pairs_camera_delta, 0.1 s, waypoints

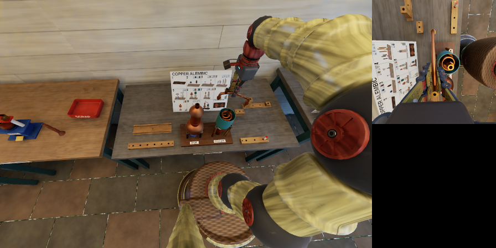R 239 -157 651, 1 45 89, 8 89 -45, 10. Base. Camera 872, 0 -47 -88

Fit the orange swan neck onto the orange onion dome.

position x=-81 y=+17 z=-66 rotation rx=-0.7 ry=-0.2 rz=+0.5 grip=-10 | base forward=+0 left=-1 turn_left=+0.0
